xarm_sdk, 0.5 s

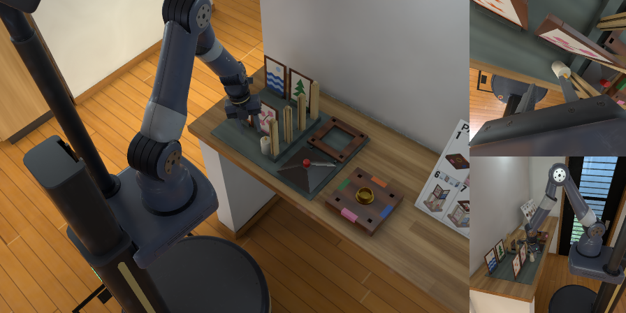R 430 62 112, 2 -21 -98, 71 -69 17, 46. Base. Camera -236 -778 1298, 36 52 -78, 73 -67 -11
arm.set_servo_cartesian([429.9, 62.0, 112.0, 170.4, 7.8, 44.7])
arm.set_gripper_position(359)
base.move(0.0, 0.0, 0.0)

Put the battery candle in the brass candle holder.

arm.set_servo_cartesian([437.6, 47.4, 123.2, 166.1, 28.1, 82.9])
base.move(0.0, 0.1, 0.0)
